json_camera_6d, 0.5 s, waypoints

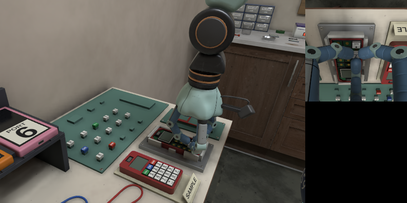R 87 98 502, -7 88 46, -83 21 -51, 9, tips 0 -13 132, 11 6 133, -11 6 133. Base. Camera 345, 6 -88 -46
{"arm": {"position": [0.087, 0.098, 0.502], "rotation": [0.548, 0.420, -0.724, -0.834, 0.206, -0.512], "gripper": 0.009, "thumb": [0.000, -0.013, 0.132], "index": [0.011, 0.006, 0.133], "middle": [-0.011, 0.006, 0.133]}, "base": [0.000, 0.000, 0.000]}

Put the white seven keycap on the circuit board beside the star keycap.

{"arm": {"position": [0.086, 0.105, 0.506], "rotation": [0.541, 0.421, -0.728, -0.839, 0.203, -0.505], "gripper": 0.000, "thumb": [0.000, -0.010, 0.130], "index": [0.006, 0.003, 0.129], "middle": [-0.006, 0.003, 0.130]}, "base": [0.000, 0.000, 0.000]}
